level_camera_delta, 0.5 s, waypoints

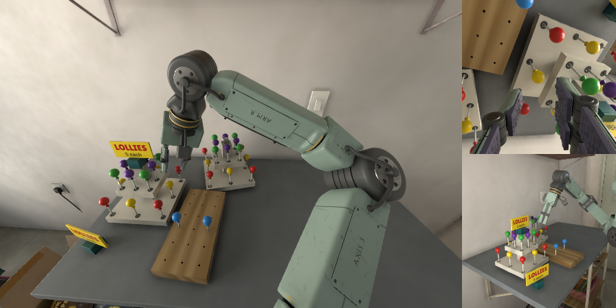R -156 252 344, -38 90 20, -90 -31 -31, 34. Base. Camera 472, 0 54 84, 100 0 0

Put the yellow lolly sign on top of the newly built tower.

R374525422526440499500 B500500500
